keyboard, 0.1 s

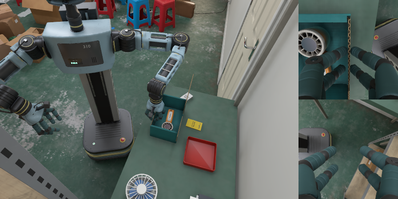R -395 686 441, 44 90 7, 15 0 -99, 38, tips 19 -27 131, 19 27 131, -19 27 131, -19 -27 131. L 40 824 590, 0 100 0, -95 0 32, 3, tips 19 11 131, 19 -9 131, -19 -13 131, -19 10 131. Base. Camera 911, 1 76 65, 100 -1 0

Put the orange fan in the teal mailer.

L> a1 s1 x3 thumb 0 -1 0 middle 0 1 0 ring 0 2 0
